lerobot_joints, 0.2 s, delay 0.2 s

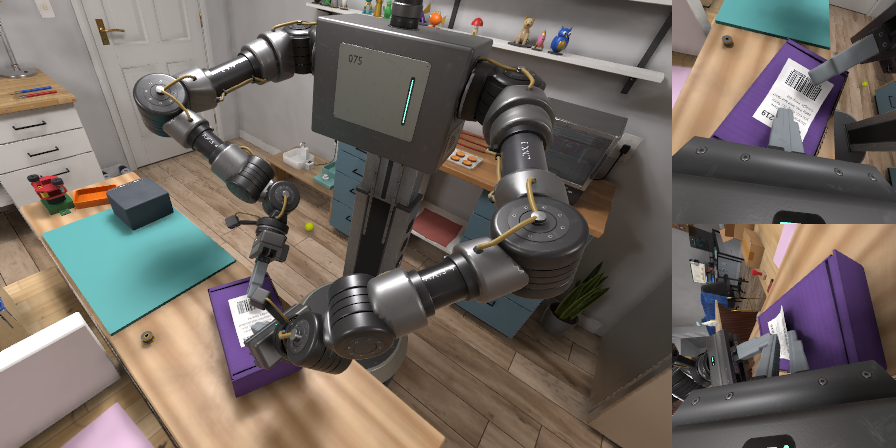R joints 79 17 -122 115 -5 -73 1, 532 -15 976, 78 31 -54, -29 -57 -76, 13. L joints 80 23 -107 72 -34 32 -131, 579 45 961, -13 -72 -68, -98 18 -1, 0. Torso joints 843. Base. Camera 816 311 1510, -68 -37 -63, -54 83 9
{"right_j1.pos": 78.7, "right_j2.pos": 16.8, "right_j3.pos": -121.8, "right_j4.pos": 115.4, "right_j5.pos": -5.4, "right_j6.pos": -73.5, "right_j7.pos": 0.7, "right_grip.pos": 12, "left_j1.pos": 79.9, "left_j2.pos": 22.8, "left_j3.pos": -106.7, "left_j4.pos": 72.3, "left_j5.pos": -33.6, "left_j6.pos": 31.8, "left_j7.pos": -130.9, "left_grip.pos": 0, "t1.pos": 842.5, "forward.pos": 0.0, "left.pos": 0.0, "turn_left.pos": 0.0}

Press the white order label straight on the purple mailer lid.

{"right_j1.pos": 78.5, "right_j2.pos": 17.6, "right_j3.pos": -121.0, "right_j4.pos": 117.3, "right_j5.pos": -6.2, "right_j6.pos": -74.8, "right_j7.pos": 0.6, "right_grip.pos": 12, "left_j1.pos": 79.8, "left_j2.pos": 22.5, "left_j3.pos": -106.9, "left_j4.pos": 71.9, "left_j5.pos": -33.7, "left_j6.pos": 31.7, "left_j7.pos": -130.9, "left_grip.pos": 0, "t1.pos": 842.3, "forward.pos": 0.0, "left.pos": 0.0, "turn_left.pos": 0.0}
